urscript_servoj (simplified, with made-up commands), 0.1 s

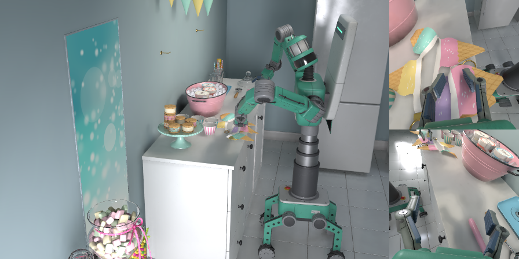R joints 154 16 -61 121 61 -84 19, 333 -491 132, 49 66 -57, 83 -56 7, 116. L joints 125 35 39 121 0 -14 92, 426 70 27, 4 -77 -64, -100 -5 0, 38. Torso joints 219. Base. Camera 287 2689 1016, 15 -92 -36, -99 -16 0
right: servoj([2.6951, 0.2802, -1.0681, 2.1073, 1.0699, -1.4609, 0.3351])
right: rq_move(0)
left: servoj([2.1760, 0.6058, 0.6855, 2.1107, -0.0082, -0.2512, 1.6045])
left: rq_move(172)
set_torso([0.219])
set_base([0.000, 0.000, 0.0000])

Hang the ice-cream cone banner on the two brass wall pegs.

left: servoj([2.1491, 0.6035, 0.6895, 2.1074, -0.0114, -0.2338, 1.5905])
set_base([0.000, 0.000, -0.0001])
